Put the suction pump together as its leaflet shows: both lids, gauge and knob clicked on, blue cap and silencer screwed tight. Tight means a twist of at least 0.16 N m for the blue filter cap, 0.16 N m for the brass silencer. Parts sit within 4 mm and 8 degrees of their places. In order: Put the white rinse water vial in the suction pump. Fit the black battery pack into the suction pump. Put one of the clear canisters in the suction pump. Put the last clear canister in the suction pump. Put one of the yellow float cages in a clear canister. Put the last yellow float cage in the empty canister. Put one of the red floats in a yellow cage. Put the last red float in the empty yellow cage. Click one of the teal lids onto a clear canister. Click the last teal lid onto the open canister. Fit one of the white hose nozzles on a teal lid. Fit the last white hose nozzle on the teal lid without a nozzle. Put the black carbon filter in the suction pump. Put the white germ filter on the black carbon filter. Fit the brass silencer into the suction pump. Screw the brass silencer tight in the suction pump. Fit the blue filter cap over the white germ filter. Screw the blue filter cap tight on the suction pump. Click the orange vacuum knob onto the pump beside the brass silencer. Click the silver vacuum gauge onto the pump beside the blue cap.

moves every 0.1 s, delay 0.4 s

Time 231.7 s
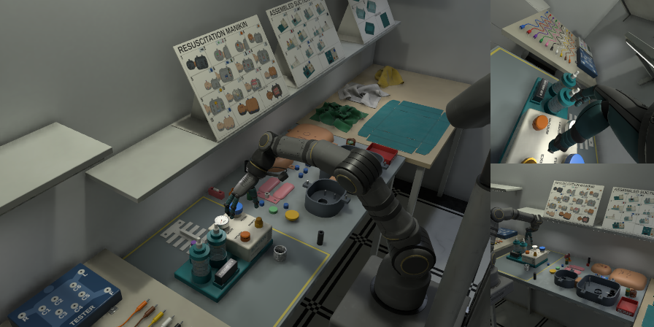C533 R501702501501600498413500451075t513495605i520583606m505583605e566637459

hold
hold
hold
hold
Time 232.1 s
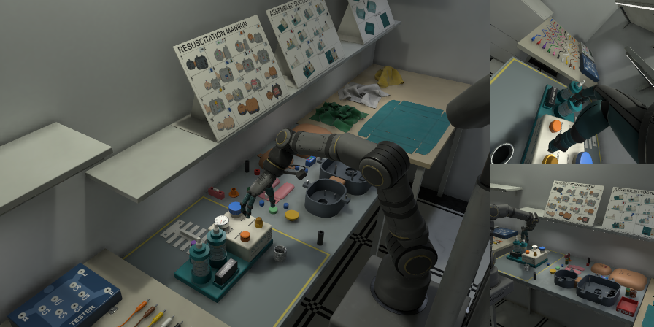C533 R508699498502600498413500451075t513495605i520583606m505583605e576632456

hold
hold
hold
hold
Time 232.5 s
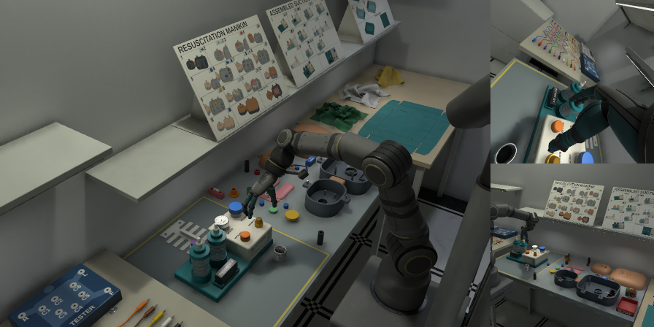C533 R508699498502600498413501451075t513495605i520583606m505583605e576632456

hold
hold
hold
hold
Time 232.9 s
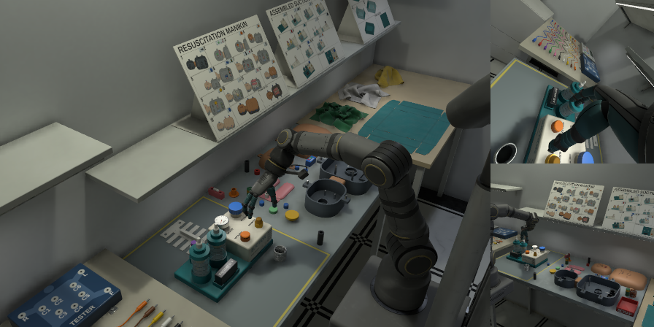C533 R508699498502600498413501451075t513495605i520583606m505583605e576632456

done
